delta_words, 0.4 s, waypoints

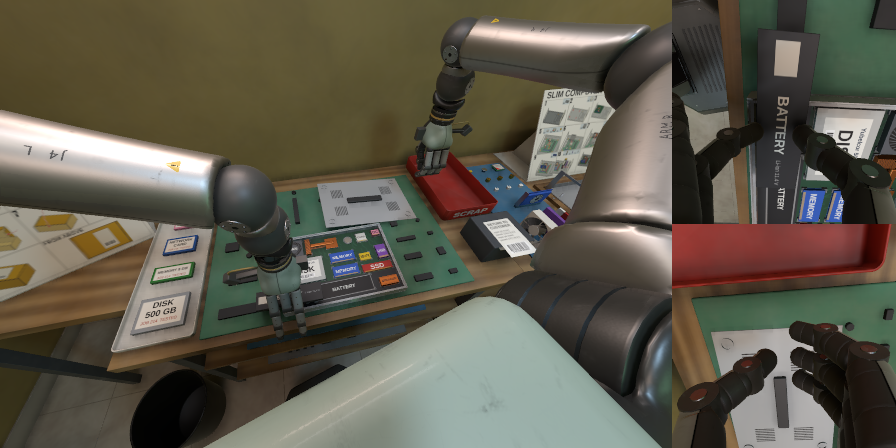R 265 414 565, -1 100 0, 21 0 -98, 10, tips 0 -15 144, 23 13 147, 0 13 147, -23 13 146. L -106 483 205, -1 100 2, -19 -2 98, 23, tips 0 16 145, 23 -85 143, 0 -24 146, -23 -87 141. Base. Head -25 50. Camera 549, 0 77 64, 100 0 0

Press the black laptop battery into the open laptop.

R right 0 open 1t500500500i500500500m500501500r500501500 L right 83 down 3 away 22 ccw 1 close 15t500492497i500497498m500511497r500500500 B500500500 E501500
